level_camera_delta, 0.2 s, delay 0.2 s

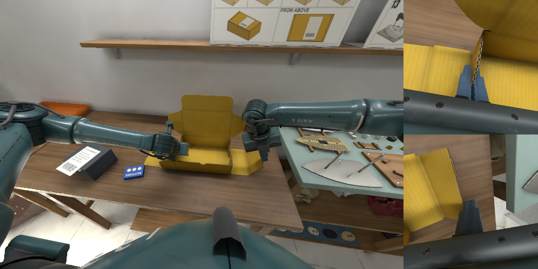R 235 401 319, 40 92 -4, 91 -40 -7, 0. L -96 455 404, 10 79 60, 99 0 -16, 2. Base. Head 8 42. Camera 473, 0 67 74, 100 0 0

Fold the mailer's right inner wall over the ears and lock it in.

R538507498500500504500 L496519497497499501498
